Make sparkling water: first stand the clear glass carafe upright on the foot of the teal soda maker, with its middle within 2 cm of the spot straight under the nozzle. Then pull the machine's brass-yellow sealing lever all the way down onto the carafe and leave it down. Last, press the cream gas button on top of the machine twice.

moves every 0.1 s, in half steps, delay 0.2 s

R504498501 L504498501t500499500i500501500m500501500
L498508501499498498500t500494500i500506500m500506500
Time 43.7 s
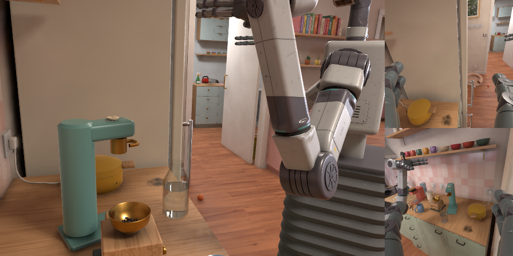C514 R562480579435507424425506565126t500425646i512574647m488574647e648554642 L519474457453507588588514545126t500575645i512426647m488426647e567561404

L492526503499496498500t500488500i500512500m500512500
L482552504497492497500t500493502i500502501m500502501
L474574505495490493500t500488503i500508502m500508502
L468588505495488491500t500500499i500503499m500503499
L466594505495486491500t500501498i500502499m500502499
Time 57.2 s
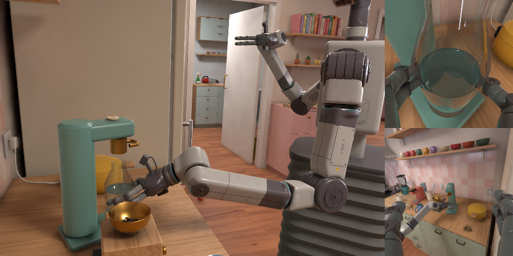C514 R562480579435507424425506565126t500425646i512574647m488574647e649554642 L452599442412547504505500600087t500554646i512450647m488450647e596590446

hold
hold
hold
L504498501
L518498498
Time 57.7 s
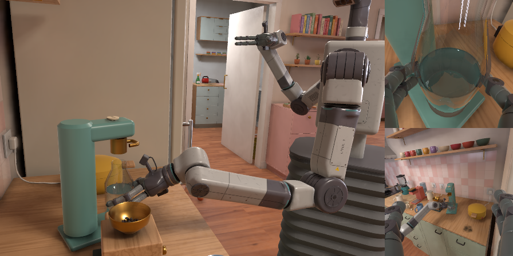C514 R562480579435507424425506565126t500425646i512574647m488574647e649554642 L452599442412547504505500600094t500556646i512445647m488445647e596590446

L537498496
L558496497
L575488495e568500502
L577470497e565498503
L564450497501502497500e544498500
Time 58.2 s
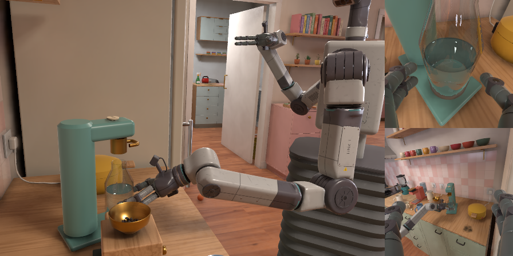C514 R562480579435507424425506565126t500425646i512574647m488574647e648554642 L461599441412547504505500600094t500556646i512445647m488445647e603590445

L538428500500504494500e504500494
L511406501499504492500e464500487
L496396499499502490500e437498482
L493396498499502490500e424496476
L495396498499504492500e416492472
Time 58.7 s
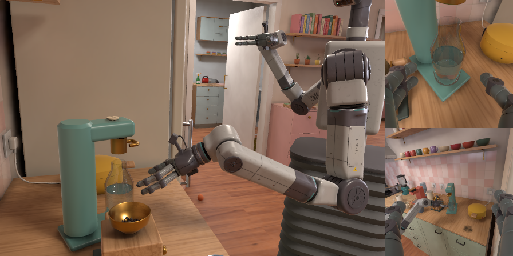C514 R562480579435507424425506565126t500425646i512574647m488574647e648554642 L472581441414551506507500600094t500556646i512445647m488445647e610590445

L495398498501504491500e409486470
L484406491499504492500e405478469
L472424480499502492500e409472470
L468454475e435476476
L471480476e461486486
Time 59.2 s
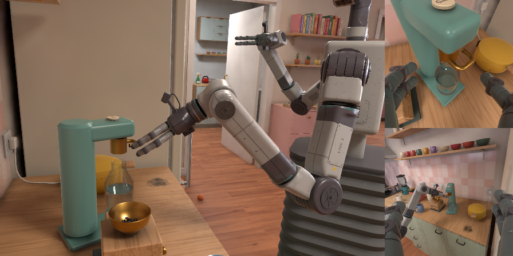C514 R562480579435507424425506565126t500425646i512574647m488574647e648554642 L468555440419557508510500600094t500556646i512445647m488445647e587587437

L484494484
hold
hold
L502498499
hold
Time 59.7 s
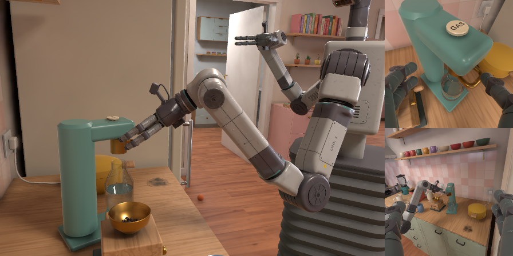C514 R562480579435507424425506565126t500425646i512574647m488574647e648554642 L463552436419559508510500600094t500556646i512445647m488445647e577583434

L496506495
L492514490
L495520491
L498522494
L501524497e516506509
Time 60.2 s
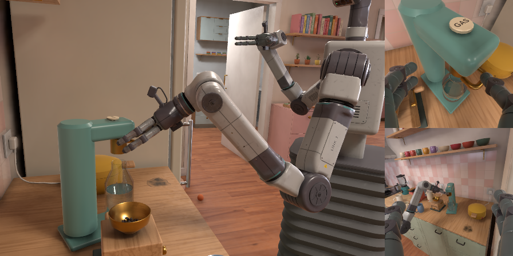C514 R562480579435507424425506565126t500425646i512574647m488574647e648554642 L462554435419559508510500600094t500556646i512445647m488445647e578584434

L502524499e517508511
L503526501e518508509
L503528501e517508507
L502526499e516506505
L502522499e514504504
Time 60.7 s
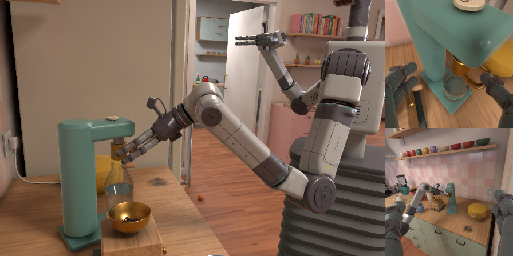C514 R562480579435507424425506565126t500425646i512574647m488574647e649554642 L461561434419558508509499600094t500556645i512445647m488445647e582585435

L502512499e510502503
Le504502501
hold
L502510499495502498500
hold
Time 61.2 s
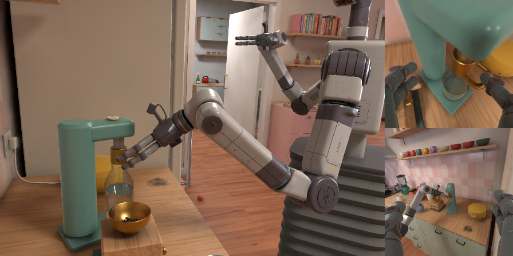C514 R562480579435507424425506566126t500425646i512574647m488574647e649554642 L462564434419558509509498600094t500556645i512445647m488445647e584586436

L503508501
L508496506
L514480510
L517450511e481494494
L516420509
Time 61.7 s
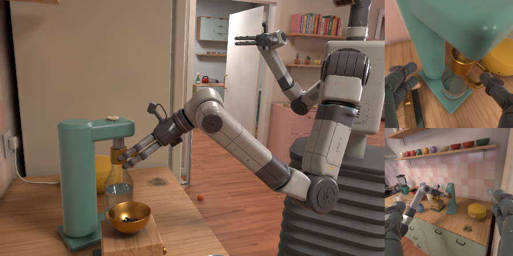C514 R562480579435507424425506565126t500425646i512574647m488574647e648554642 L462563435419559509510499600093t500556645i512445647m488445647e584586436

L512406504e451470451
L504402501e444458437
L496402495e441444427
L487408487e444436424
L469438472e458440432
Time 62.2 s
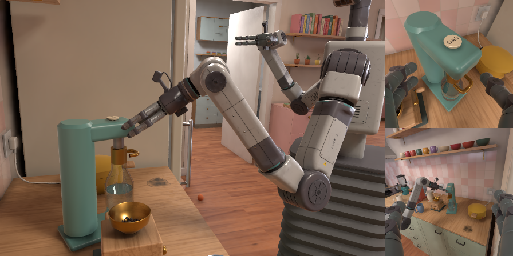C514 R562480579435507424425506565126t500425646i512574647m488574647e648554642 L464541437419558508510500600094t500556645i512445647m488445647e575580428

L452466459
L443488452
L446500453
L464516468
L485526486e506512511
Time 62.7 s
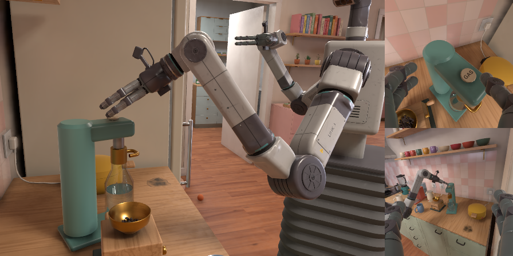C514 R562480579435507424425506566126t500425646i512574647m488574647e649554642 L453531427420559508510500599094t500556645i512445647m488445647e563566413

L499526496
L502520499
L504518501
L503518501
L503512501
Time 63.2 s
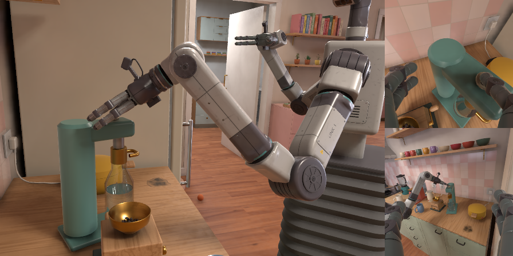C514 R562480579435507424425506565126t500425646i512574647m488574647e649554642 L449537424419559508510500599094t500556645i512445647m488445647e564567414

hold
hold
hold
hold
hold
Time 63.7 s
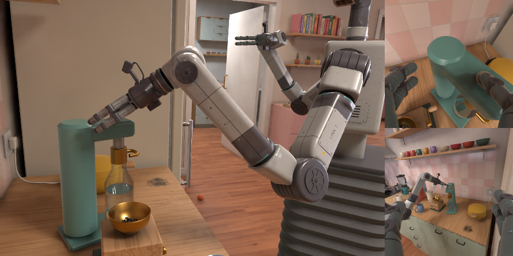C514 R562480579435507424425506565126t500425646i512574647m488574647e649554642 L449538424419558509510499600093t500556645i512445647m488445647e565569415

hold
L502506499t500501500
L502498499
L503488501
L503478501
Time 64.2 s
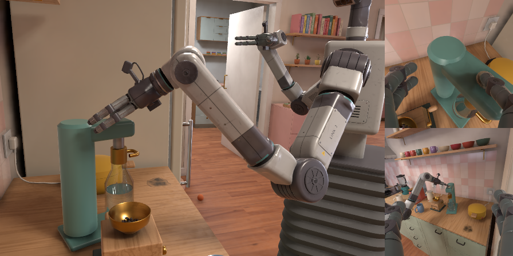C514 R562480579435507424425506565126t500425646i512574647m488574647e648554642 L449539424419558509510499600094t500557645i512445647m488445647e565569415

L503476501
L503490501
L504508501t500499500e503508509
L504518501
L503518501
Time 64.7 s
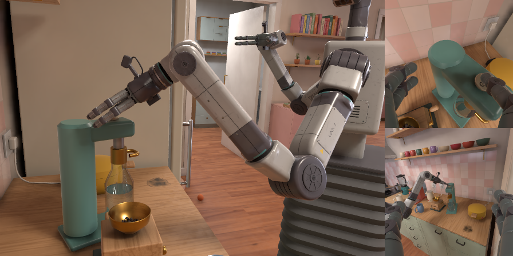C514 R562480579435507424425506565126t500425646i512574647m488574647e648554642 L449536424419559508510500599094t500557645i512445647m488445647e564566413

L502512499
hold
hold
hold
hold
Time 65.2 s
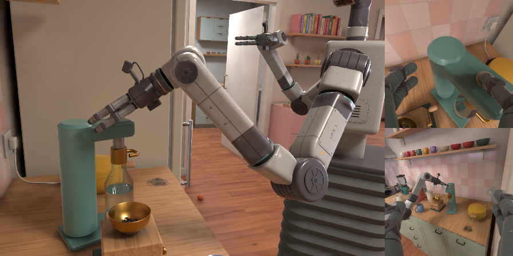C514 R562480579435507424425506566126t500425646i512574647m488574647e649554642 L449538424419558508510499600094t500557645i512445647m488445647e565569415

Lt500499501
hold
hold
L501498502
L501488502
